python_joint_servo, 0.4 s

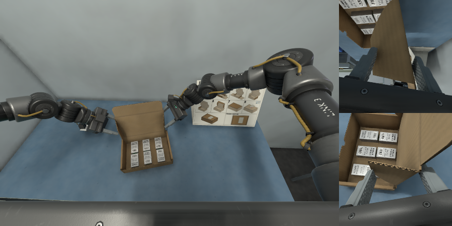R joints 91 15 -124 87 -15 23 -127, 514 30 200, -18 68 -71, 89 42 18, 71. L joints 82 63 -109 108 -31 18 37, 469 264 201, 9 -71 -70, 98 -6 18, 61. Torso joints 863. Base. Head 0 52. Camera 125 0 752, 62 0 -79, 0 -100 0
right.servo_j([1.580, 0.264, -2.164, 1.524, -0.267, 0.409, -2.224])
right.gripper.move(0.071)
left.servo_j([1.429, 1.102, -1.907, 1.879, -0.538, 0.318, 0.647])
left.gripper.move(0.061)
torso.move(0.863)
base.move(0.000, 0.000, 0.000)
head.move(0.001, 0.907)

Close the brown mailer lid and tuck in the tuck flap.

right.servo_j([1.569, 0.299, -2.166, 1.611, -0.243, 0.293, -2.244])
right.gripper.move(0.065)
left.servo_j([1.392, 1.142, -1.907, 1.962, -0.479, 0.203, 0.603])
left.gripper.move(0.035)
